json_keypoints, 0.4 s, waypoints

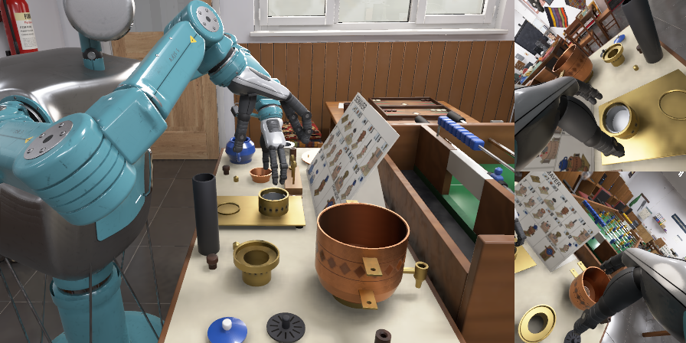R 520 -60 302, 8 4 -100, 88 47 9, 96, tips 15 -12 123, 21 106 124, 4 106 125. L 455 227 114, 0 -3 -100, -53 85 -2, 90, tips 15 6 124, 24 -99 126, 6 -100 125. Base. Camera 674 -706 529, -25 88 -40, 96 26 -1
{"right": {"points": [510.0, -64.9, 421.6, 468.9, -87.3, 296.8, 570.7, -32.7, 307.5], "thumb": [15.1, -12.1, 123.1], "index": [21.2, 105.7, 124.2], "middle": [4.1, 106.4, 125.3]}, "left": {"points": [454.6, 230.6, 233.5, 425.4, 273.9, 112.2, 484.0, 180.5, 114.9], "thumb": [14.7, 5.7, 124.4], "index": [24.2, -99.5, 125.6], "middle": [6.1, -99.6, 125.2]}, "base": [0.0, 0.0, 0.000]}

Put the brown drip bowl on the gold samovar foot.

{"right": {"points": [509.7, -64.5, 421.4, 468.7, -87.0, 296.6, 570.5, -32.5, 307.2], "thumb": [15.0, -12.0, 123.1], "index": [21.2, 105.6, 124.3], "middle": [4.0, 106.3, 125.3]}, "left": {"points": [390.9, 373.5, 224.4, 367.1, 419.6, 103.0, 416.0, 320.8, 106.0], "thumb": [14.7, 6.4, 124.6], "index": [24.2, -99.4, 125.7], "middle": [6.1, -99.7, 125.2]}}
